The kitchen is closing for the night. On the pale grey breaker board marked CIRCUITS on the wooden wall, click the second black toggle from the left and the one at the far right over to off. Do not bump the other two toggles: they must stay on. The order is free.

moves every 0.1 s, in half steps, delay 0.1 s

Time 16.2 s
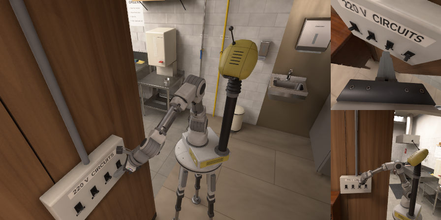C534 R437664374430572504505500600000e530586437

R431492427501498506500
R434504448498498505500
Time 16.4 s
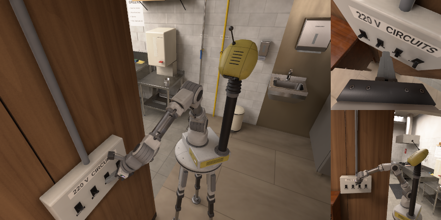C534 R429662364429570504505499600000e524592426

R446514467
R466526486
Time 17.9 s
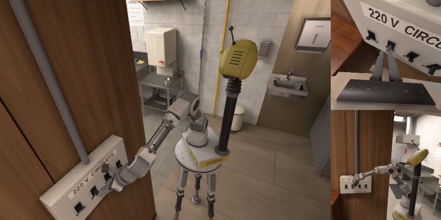C534 R429667358428569503504500600019e522597421

R580456500500502500540e547472524
R578456504502502499539
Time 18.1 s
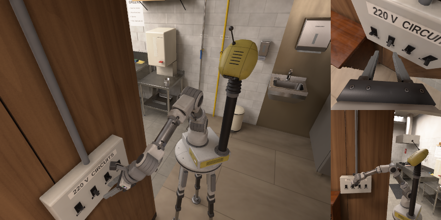C534 R439662358428569503505501600055e529592425

R574458506
R556468506500500500500
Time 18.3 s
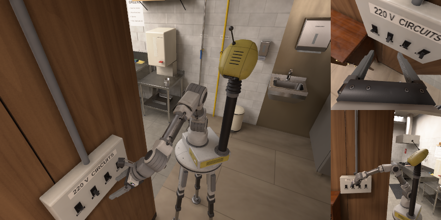C534 R447657358428569503505500600080e533590428

R540478505
R521488501
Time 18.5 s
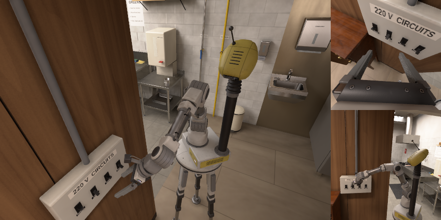C534 R451655359428569503505501600080e535588430

hold
hold
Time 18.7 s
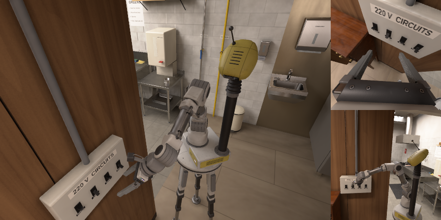C534 R452654359428569503505500600080e535588431

hold
hold
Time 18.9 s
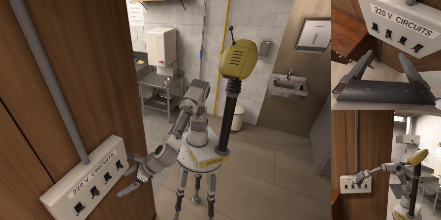C534 R452654359428569503505500600080e535588430

hold
hold
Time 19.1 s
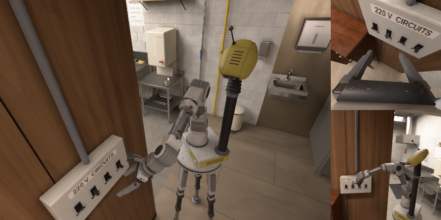C534 R452654359428569503505500600080e535588430

hold
hold
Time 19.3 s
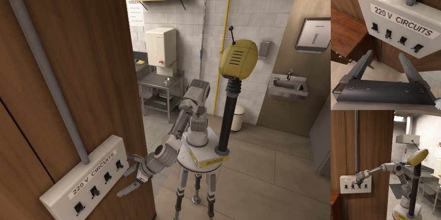C534 R452654359428569503505500600080e535588430

hold
hold
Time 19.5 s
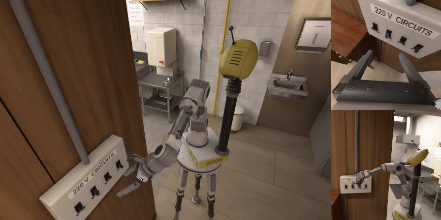C534 R452654359428569503505500600080e535588430

done
